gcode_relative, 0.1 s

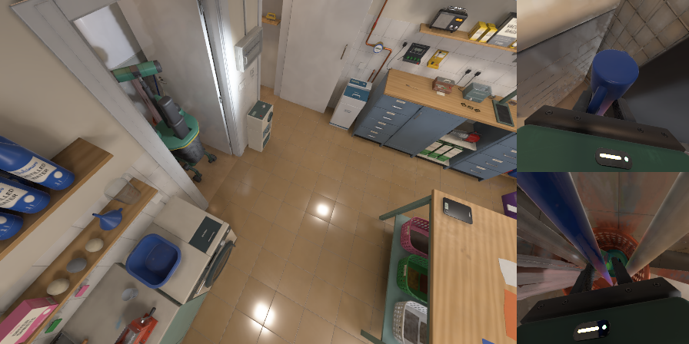R 660 -406 520, 23 -33 -91, -91 -40 -8, 40. L 611 252 838, 59 26 -76, 61 -76 22, 41. Base. Camera -1507 822 2335, 21 -43 -88, -89 -45 1

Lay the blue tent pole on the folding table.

T2 G91 G1 X0.0 Y0.0 Z0.0 A0.0 B0.0 C0.0 S31.4
